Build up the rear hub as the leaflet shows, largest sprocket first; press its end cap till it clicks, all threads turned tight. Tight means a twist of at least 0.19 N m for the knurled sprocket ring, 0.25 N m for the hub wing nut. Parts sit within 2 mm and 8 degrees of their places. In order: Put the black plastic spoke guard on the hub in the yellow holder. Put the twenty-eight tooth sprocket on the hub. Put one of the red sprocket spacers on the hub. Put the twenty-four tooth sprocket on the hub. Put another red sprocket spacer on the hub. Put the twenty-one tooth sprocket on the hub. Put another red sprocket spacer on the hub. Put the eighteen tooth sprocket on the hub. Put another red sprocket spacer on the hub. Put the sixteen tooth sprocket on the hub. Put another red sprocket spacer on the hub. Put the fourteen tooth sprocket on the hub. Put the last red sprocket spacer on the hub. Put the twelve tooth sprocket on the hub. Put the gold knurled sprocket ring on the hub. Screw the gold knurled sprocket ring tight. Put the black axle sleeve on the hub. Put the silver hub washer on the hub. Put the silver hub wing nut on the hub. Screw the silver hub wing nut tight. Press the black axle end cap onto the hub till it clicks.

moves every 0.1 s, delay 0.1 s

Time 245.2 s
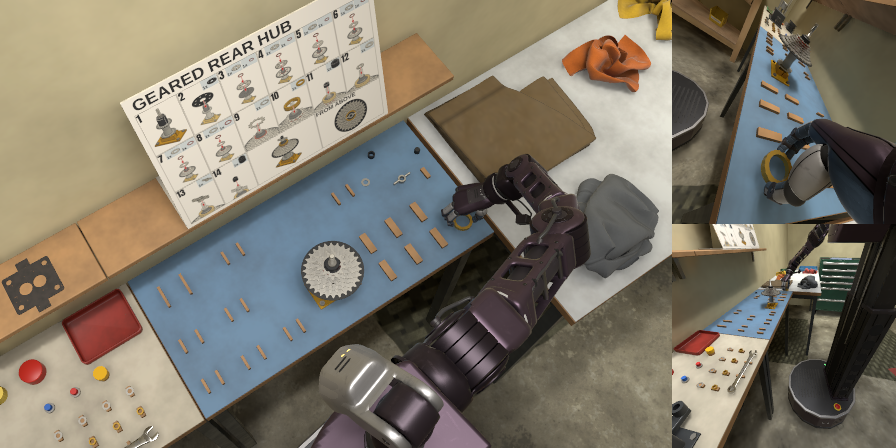C567 R565857406500600500400500493037t513515604i520564605m505564605r492535547l482535543e588773359

R462463482499492500500
R459464479499492500500
R458465479500491500500
R457467479500491501500
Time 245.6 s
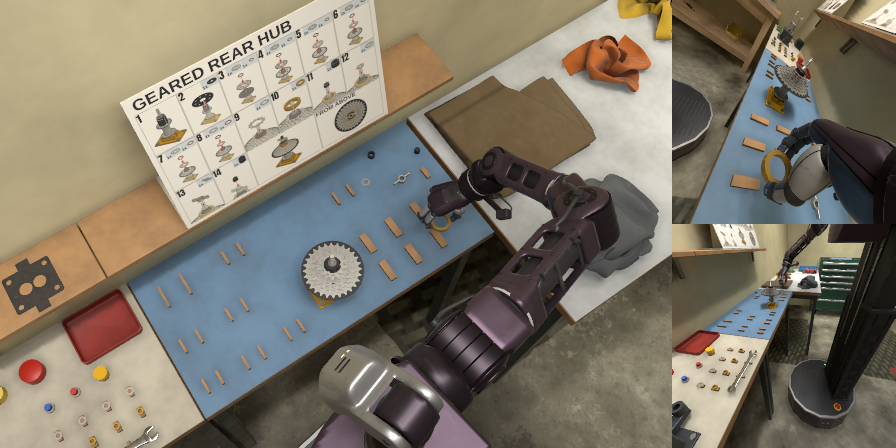C567 R550842398501600500402501481037t513515604i520564605m505564605r492535547l482535543e594757360

R456469478499492501500
R456472478499492501500
R454474478499492500500
R453476477499492500500
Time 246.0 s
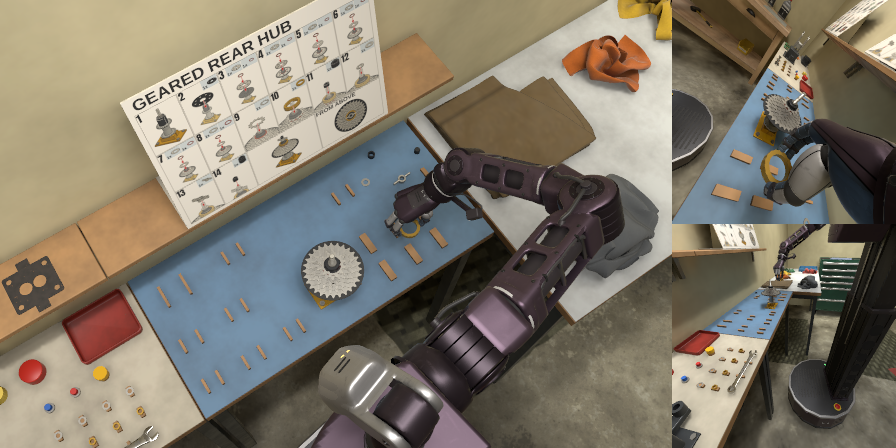C567 R532829390500600500405500469037t513515604i520564605m505564605r492535547l482535543e594750362

R453478477500492500500
R452480477
R451482477500498501500
R453486477
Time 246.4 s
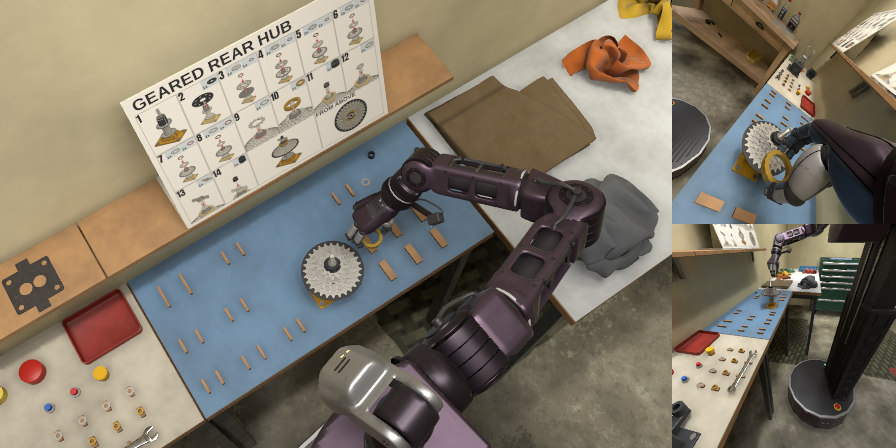C567 R512821381501600500408501461037t513515604i520564605m505564605r492535547l482535543e590758363

R458491479
R470499484
R481507490
R492516495
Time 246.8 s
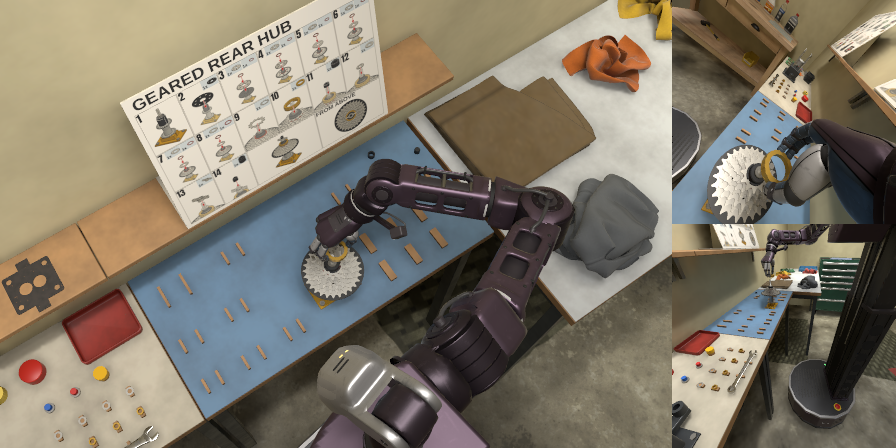C567 R497818373500600500408500460037t513515604i520564605m505564605r492535547l482535543e581770366

R498523498
R500523499
R499518499
R500510499
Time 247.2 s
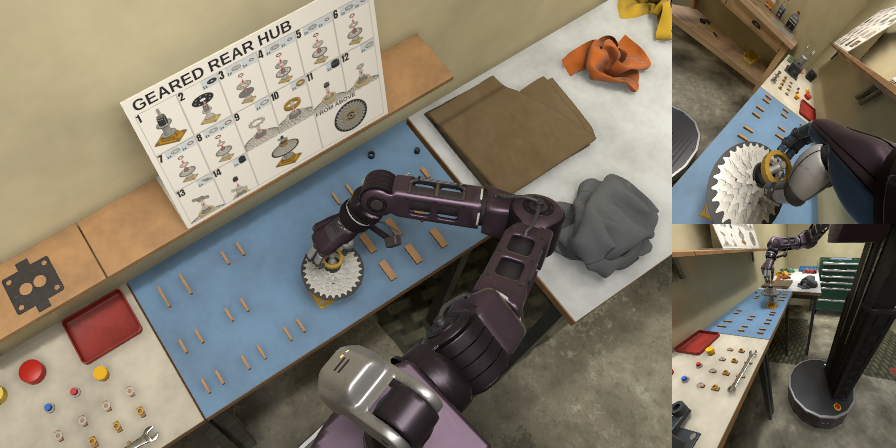C567 R496827373500600499408500460037t513515604i520564605m505564605r492535547l482535543e579774366

hold
hold
R499499499
R499500499
R499502499
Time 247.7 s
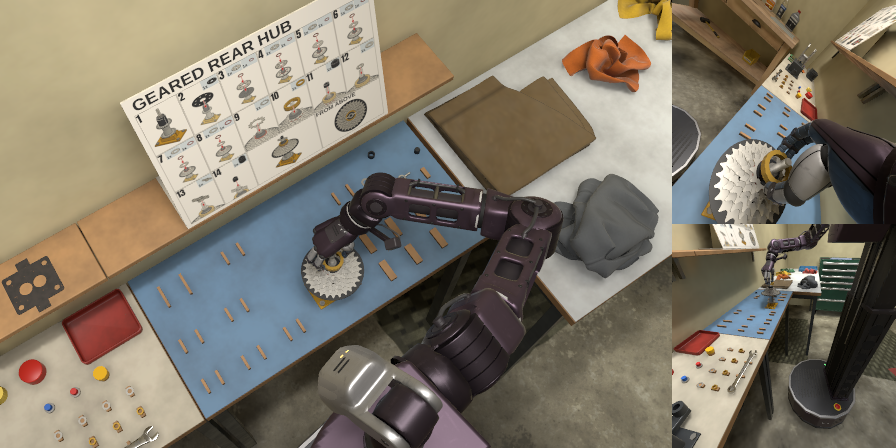C567 R496829373500600500408500460037t513515604i520564605m505564605r492535547l482535543e578776365

R500504499500500501500
R500504499
R500504499
R499504499
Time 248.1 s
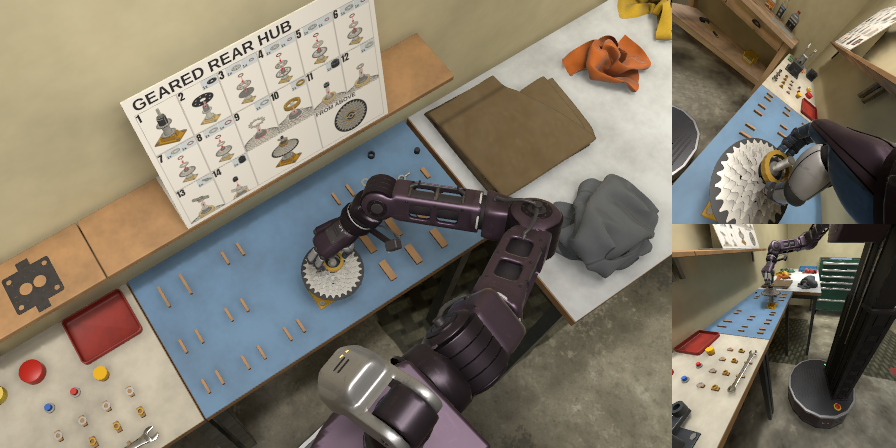C567 R496830373499600500408499460037t513515604i520564605m505564605r492535547l482535543e579776365

R499503499
R499503499
R500503499
hold
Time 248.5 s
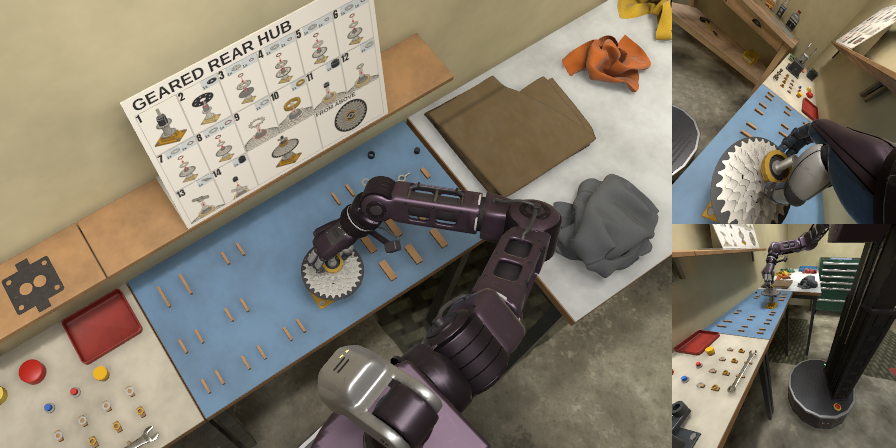C567 R496832373499600499408499460037t513515604i520564605m505564605r492535547l482535543e578777364

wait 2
Rt501511498m500493498r499501500
hold
R499499499t501519496i499489499m500489497l500500501
R499499499500502499500t503530491i499484497m500484495r500500501
R499499499501514499500t503532490i499483496m499484494
R499500499501533499500t503533489i498482496m499483494r501500500l501500500
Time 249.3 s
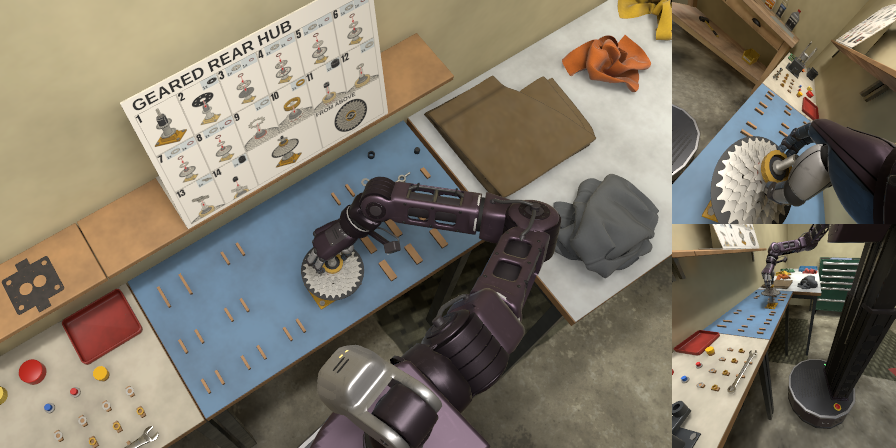C567 R496832373500600499408499461036t513515604i520564606m505564605r491536547l481535543e578777364

R499500498500546500500t502526492i498486497m499486495r500500499e517503487
R499500498500551500500t502527492
R499500499500543500500t501515497i499492499m500492498e506524480
R499499500500524501500t501501500i500499500m500499500r500500501l499500500
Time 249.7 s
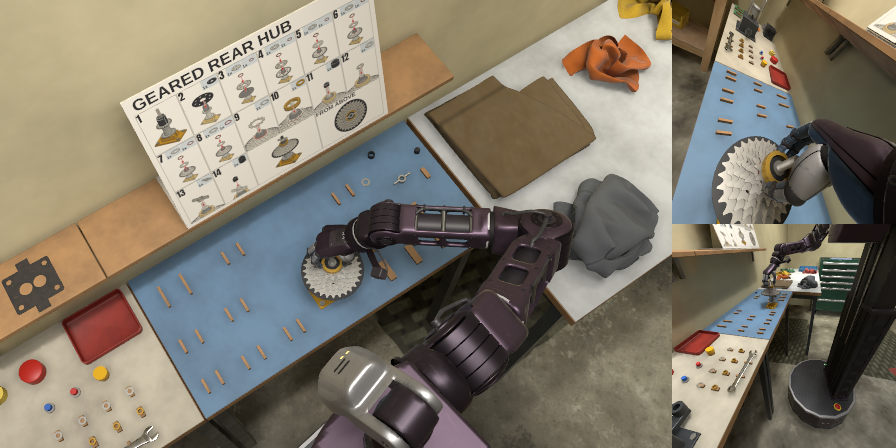C567 R496833372501600500402501517035t512516604i520563605m504563605r491536547l482535543e583779360

Rt501498500i500502500m500502500
Rt501497500i500504500m500504500
Rt501492500i500509500m500509500r500500501l501500501
Rt501479499i500520500m500520500r500498503l501499502
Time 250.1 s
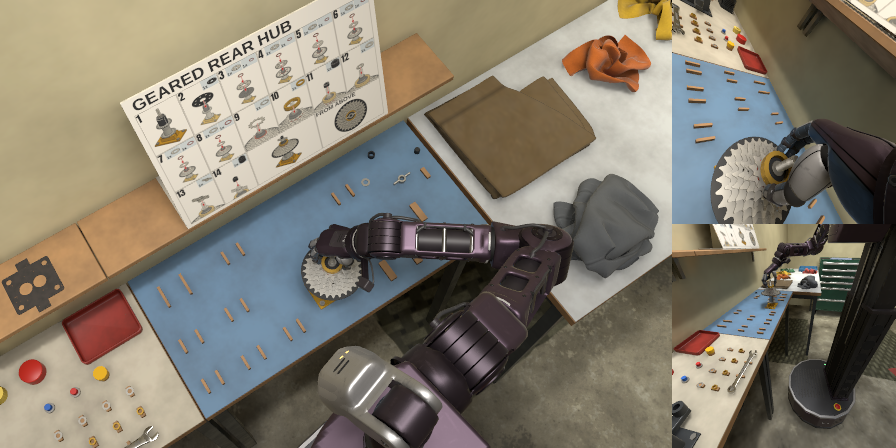C567 R496832373499600500407500538040t512512605i520565606m505566605r492536548l481535543e584783356

Rt500480499m500518500r500499502l501498505
Rt500487499i499510499m501512500r500498503l500499503
Ri499504499r500498503
Rl500500501
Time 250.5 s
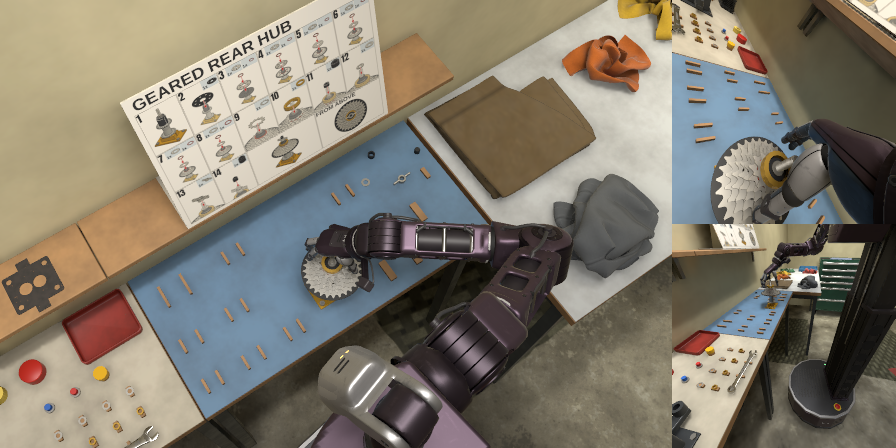C567 R496832373500600500407500538081t513492604i520585606m505585605r492534551l482533547e584783356

Rt500501501i500501500r500500502
Rl501500501
Rl501500501
Rr500500501l501500501
Rl500500501
Rr500501501l500500501
Rl500500501
R500501500
hold
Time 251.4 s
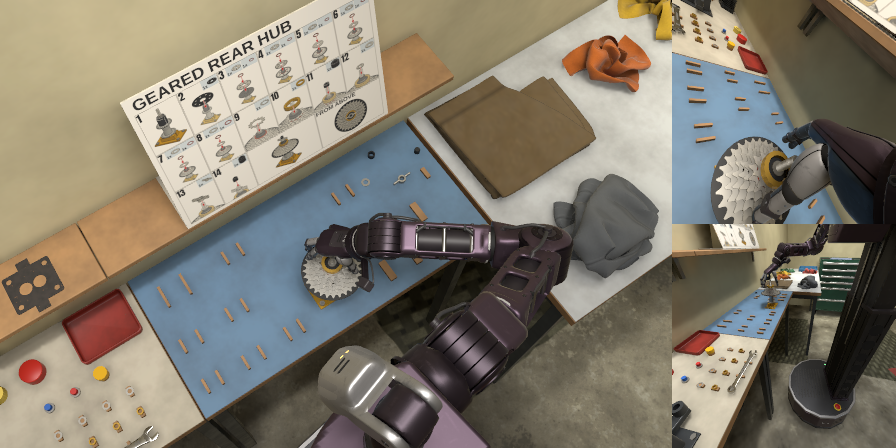C567 R496832373500600500407500538081t513492604i520586605m506586606r492534555l482533550e584783356

hold
hold
R491501502
R484502505
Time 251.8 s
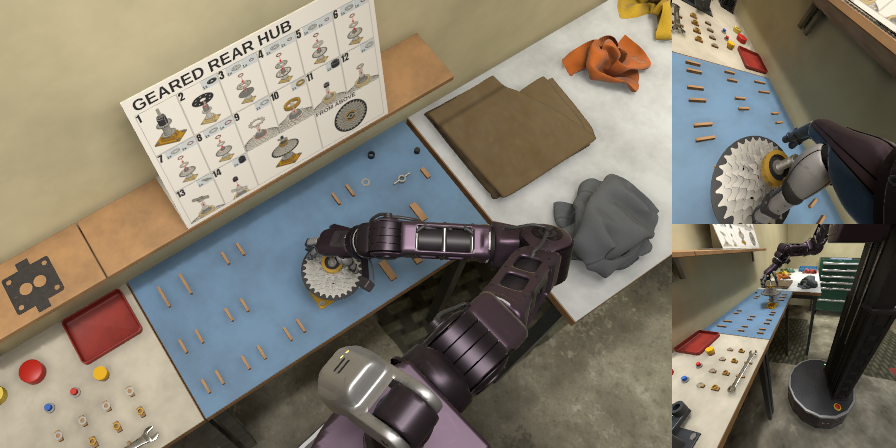C567 R496833373500600500407500538081t513492604i520586605m506586606r492534555l482533550e584783356

R482501505
R485500503
R485499496501499500500
R482499490501498500500
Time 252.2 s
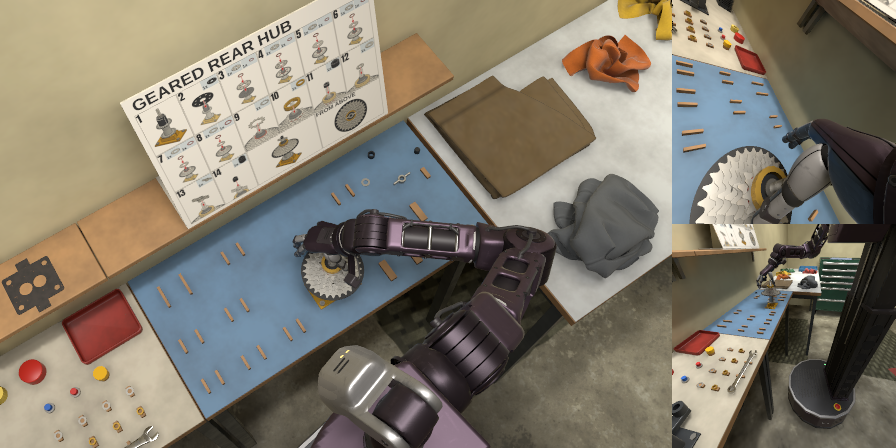C567 R490833375500600500407500537081t512487602i520586605m506586606r492534555l482533550e578788357

R477499491500497500500t502508503
R475500498500496500500t502511504
R478500508500496500500t499513505
R484500515500496500500t496513504
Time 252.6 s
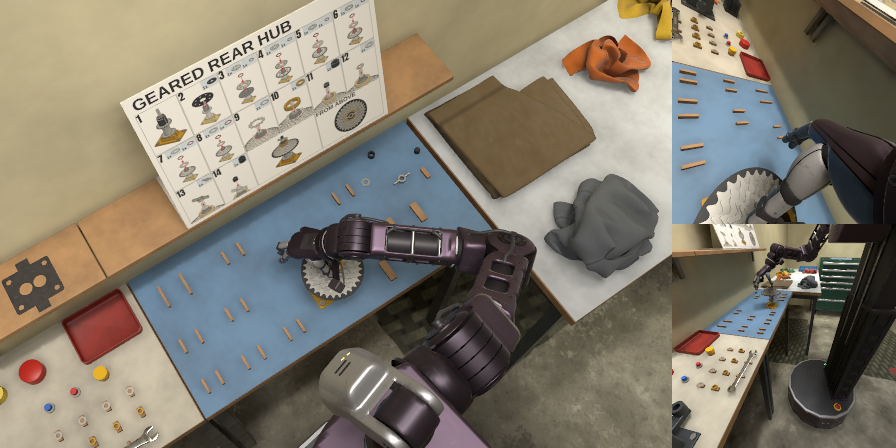C567 R481833372500600500406500533081t517488603i520586605m506586606r492534555l482533550e571793358

R494500520501496500500t494509502
R503500519501496501500t495504501
R511499514500496501500t498497499
R516499507500497500500t500494499
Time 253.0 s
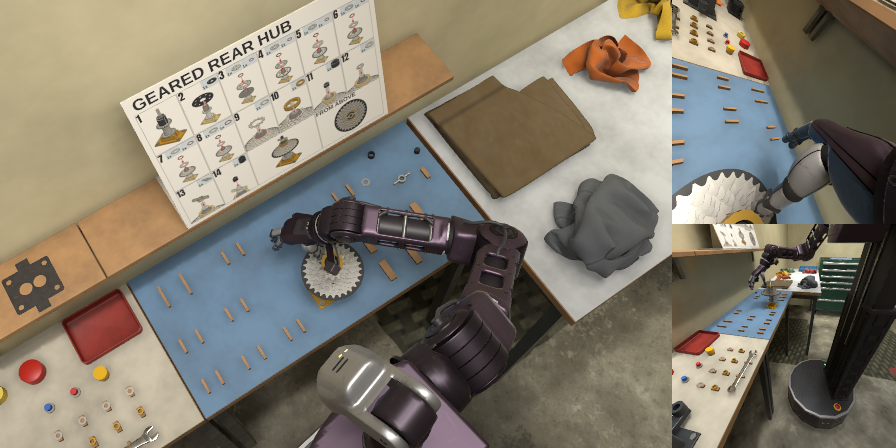C567 R480833380500600500404500528075t512498606i520586605m506586606r492534555l482533550e567791361

R519499498500497500500
R518500490500496500500t502494499
R514500482500496500500t504492498
R508500476500496500500t506490498
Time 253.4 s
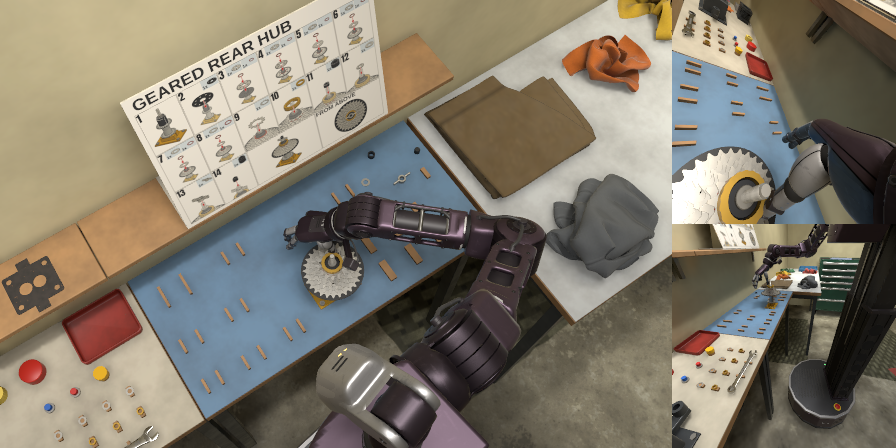C567 R487833380500600500403500523076t506497605i520586605m506586606r492534555l482533550e574786361

R498500474500497500500t511492499
R488499475499497500500
R480499482499497500500t514504503
R476500492500497500500t510509504
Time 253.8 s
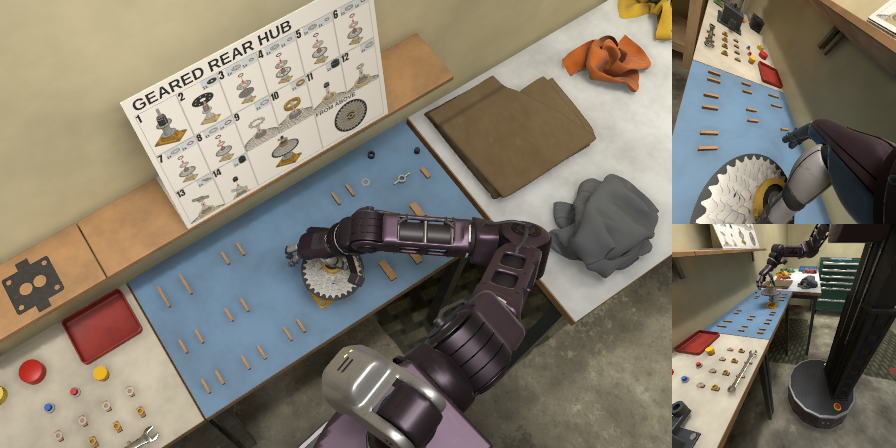C567 R486833371500600500401500517081t512481600i520586605m506586606r492534555l482533550e575787359

R478501503500497500500t505512505
R483500511500497500500t501510504
R491500516500497500500t500507502
R499500517500496500500t498503501
